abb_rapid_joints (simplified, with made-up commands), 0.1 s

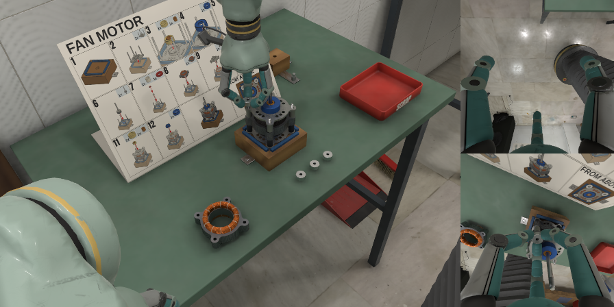R joints 104 31 -113 66 -102 97 -46, 617 -262 131, 0 0 -100, -67 -74 0, 14, tips 0 -15 146, 13 7 146, -13 7 146. L joints 114 44 -104 85 -112 115 -88, 539 290 231, 0 0 -100, 0 -100 0, 142, tips 0 82 147, 71 -41 147, -71 -41 147. Torso joints 350. Base. Camera 377 362 676, 29 -63 -72, -93 -35 -7
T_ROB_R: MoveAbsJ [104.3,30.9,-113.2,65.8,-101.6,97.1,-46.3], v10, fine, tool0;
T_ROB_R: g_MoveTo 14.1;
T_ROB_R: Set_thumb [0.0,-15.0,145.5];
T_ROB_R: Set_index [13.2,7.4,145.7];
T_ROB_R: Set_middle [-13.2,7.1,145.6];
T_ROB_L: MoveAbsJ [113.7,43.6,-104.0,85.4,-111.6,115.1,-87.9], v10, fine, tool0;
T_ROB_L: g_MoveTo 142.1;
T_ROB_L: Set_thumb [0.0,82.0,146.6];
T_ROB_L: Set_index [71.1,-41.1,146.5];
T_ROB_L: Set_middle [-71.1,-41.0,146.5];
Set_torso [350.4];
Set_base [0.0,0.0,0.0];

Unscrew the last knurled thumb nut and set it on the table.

T_ROB_R: MoveAbsJ [105.0,30.8,-113.3,65.5,-101.4,97.9,-46.8], v30, fine, tool0;
T_ROB_R: g_MoveTo 0.6;
T_ROB_R: Set_thumb [0.0,-7.4,141.7];
T_ROB_R: Set_index [2.7,0.9,139.7];
T_ROB_R: Set_middle [-2.1,2.0,139.8];
Set_base [0.1,0.2,0.0];
